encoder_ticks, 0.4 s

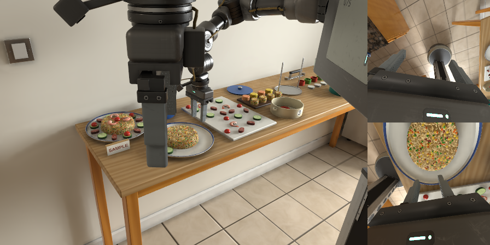R joints 83 47 -109 105 -68 -11 -73, 466 -341 106, 0 0 -100, 63 -78 0, 46. L joints 139 38 -135 99 -75 35 140, 515 370 441, 0 0 -100, 0 -100 0, 110. Torso joints 890. Camera 477 669 604, 4 -89 -46, -100 -5 1
2994,2587,810,3241,1275,1927,1221,46,3629,2480,517,3170,1199,2443,3646,110,890

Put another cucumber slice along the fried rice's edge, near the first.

2959,2771,807,3350,1298,1872,1303,46,3629,2480,516,3170,1199,2443,3645,110,890
